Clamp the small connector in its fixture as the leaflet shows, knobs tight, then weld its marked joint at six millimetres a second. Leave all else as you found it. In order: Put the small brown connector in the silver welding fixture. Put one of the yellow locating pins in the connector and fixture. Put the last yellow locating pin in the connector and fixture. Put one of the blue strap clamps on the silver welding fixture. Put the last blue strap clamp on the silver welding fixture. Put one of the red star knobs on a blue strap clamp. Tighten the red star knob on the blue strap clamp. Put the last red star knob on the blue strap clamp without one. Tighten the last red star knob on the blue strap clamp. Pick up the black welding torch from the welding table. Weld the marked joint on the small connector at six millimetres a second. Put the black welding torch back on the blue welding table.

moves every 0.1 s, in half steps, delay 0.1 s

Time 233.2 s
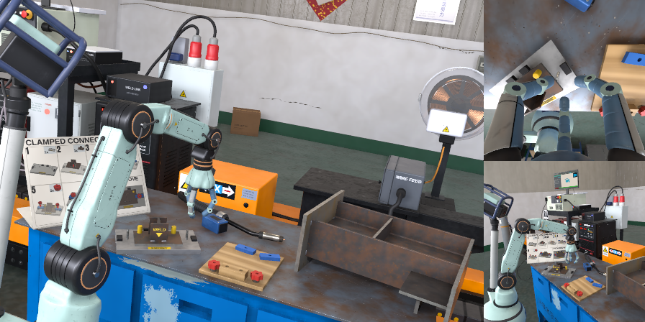C515 R487650638498600501550502413040t500472647i524514647m476514647e436568571

R578500484498562499500m498501500
R578500484498562499500t500497500i503501500m497502500
R579502482499560497500m498501500
R577502481499560497500t500497500i502501500m498502500
R576500483498560499500
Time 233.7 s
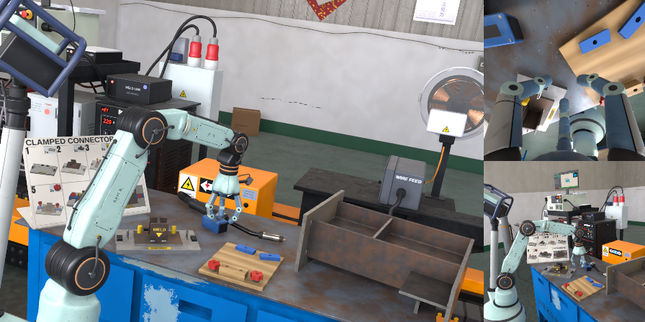C515 R506650633499600501500501400047t500469647i527516647m473516647e445573574

R575502485498560499500t500498500i502501500m498501500
R567518487499552497500
R553532490499542497500
R530538493499526497500
R511532497
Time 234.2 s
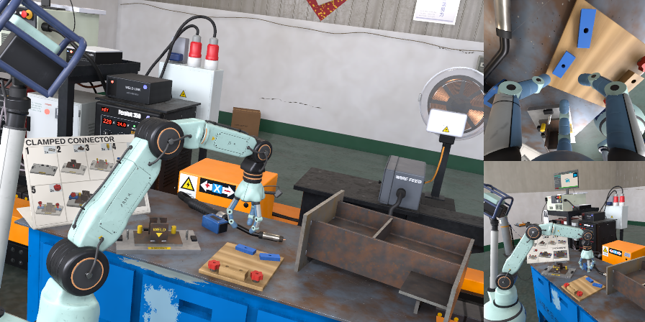C515 R523655629500600500453500412051t500466647i529517647m471517647e455579577

R500518500
R497506501500498500500
hold
R500500500
hold
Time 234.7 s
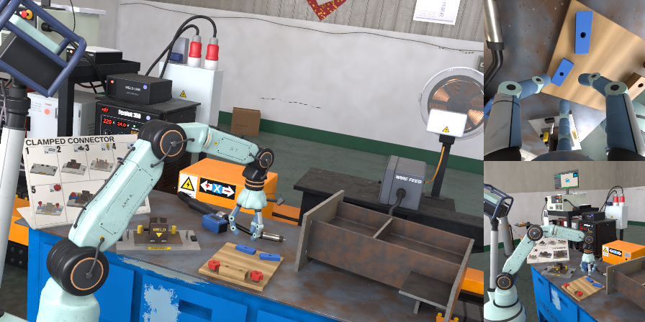C515 R523658629500600500453500412051t500466647i529517647m471517647e455579578

hold
R498534499500498500500
R497566498500496500500
R498566499
R500548500
R500526500
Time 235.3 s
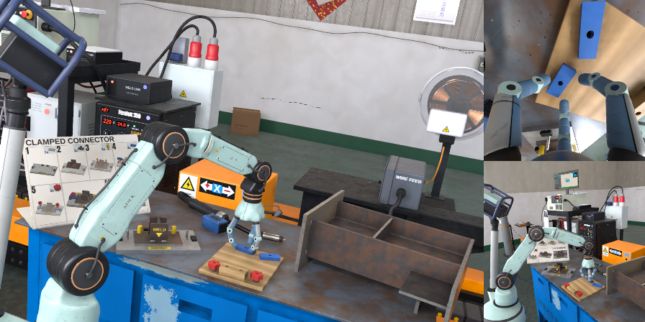C515 R523671629500600500454500411051t500466647i529517647m471517647e457581579

hold
R500500500
Rt500506500i494497500m505497500
hold
Rm505497500
Rt500506500i494497500m505497500
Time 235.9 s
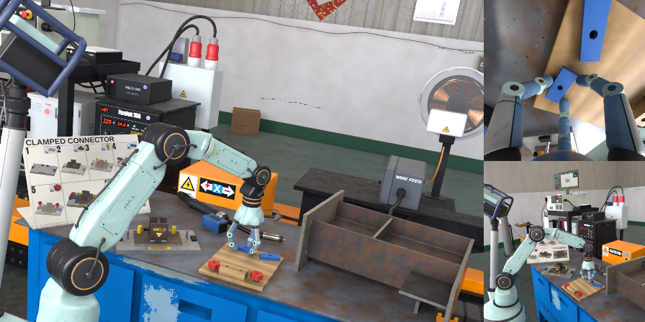C515 R523672629500600500454500411041t500472647i524514647m475514647e457581579

Rt500506500i494497500m505497500
Rt500501500i494497500m505497500
Rt500499499i494496499m501500499
Ri494495499
Ri494495499
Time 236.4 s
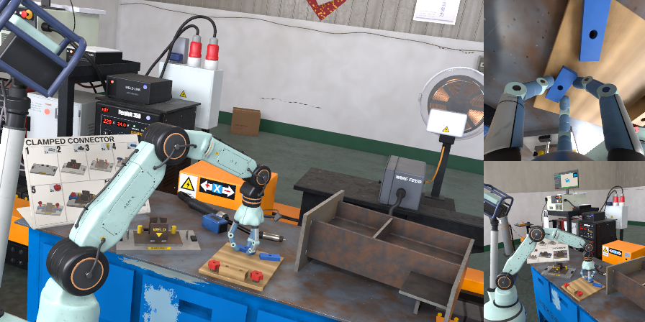C515 R523672629500600500454500411033t500472647i518511647m479513647e457581579

Rt500506499i497497498m505497499
Rt500510497i494495496m509494497
Rt500513496i492493494m512492495
Rm509493496
R500496500i494492496m505494497
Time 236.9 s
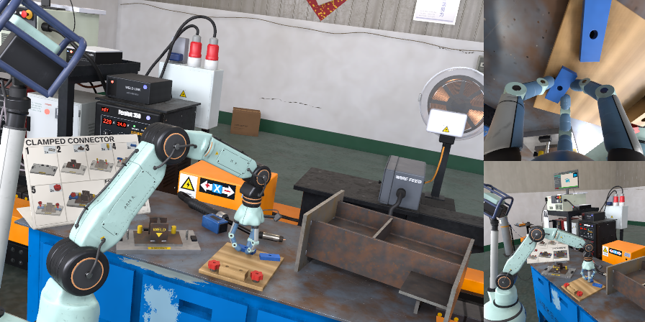C515 R523672629500600500454500411025t500473647i513511645m486511644e457581579

R500482500t500510496m502494498
R501464498i496492497
R501434498i497492497m501493498
R496410500500498500500
R472414497500494500500i493493496m505495497
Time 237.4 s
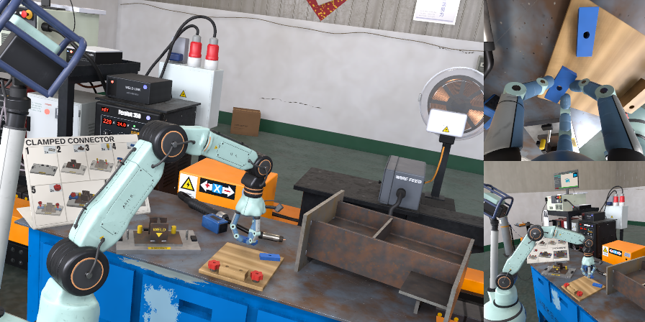C515 R522656629500600500455500411025t500473647i513510645m486510644e455579577

R445434495500488500500
R419462495500482500500
R403486495499478502500
R396498493499478502500
R397500492499478502500
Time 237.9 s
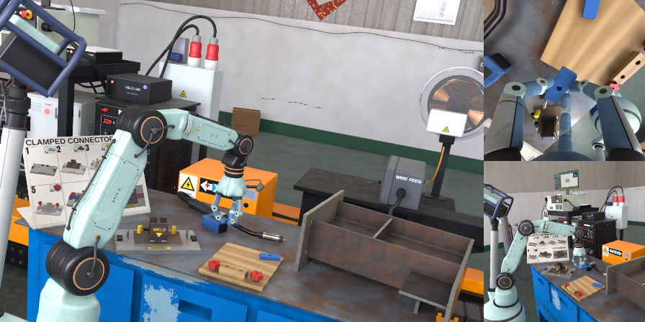C515 R501650628501600500470500405023t500473647i511510644m487510644e439569569

R396500491499476502500
R397498492502476501500
R396498493502476501500i497493497m503495498
R396498493499476502500
R396500493499476502500
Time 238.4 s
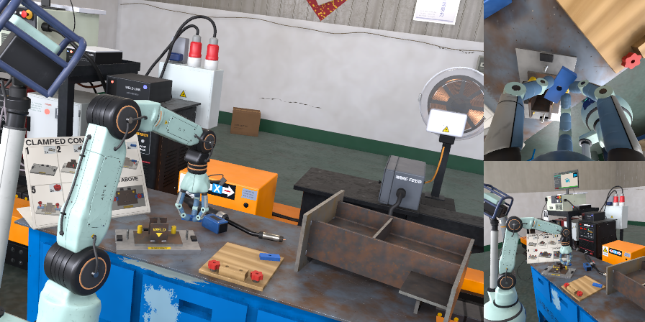C515 R470650626501600500494500400023t500473647i511510644m487510644e425563557

R396500493501478503500
R396498491501478503500
R397498492499476502500
R398498494499476502500
R401504494499478502500
